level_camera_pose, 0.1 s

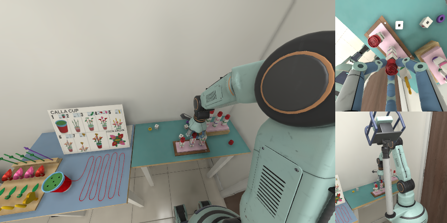R 158 572 356, 0 100 -1, 89 0 45, 22, tips 0 -19 145, 17 10 146, -16 9 146. Base. Camera 1523, 0 72 69, 100 0 0
R539643339500600499589500545022t500500500i500500500m500500500 B500500500

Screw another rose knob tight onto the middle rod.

R539643339500600500600500501007t500505498i492495496m507496496
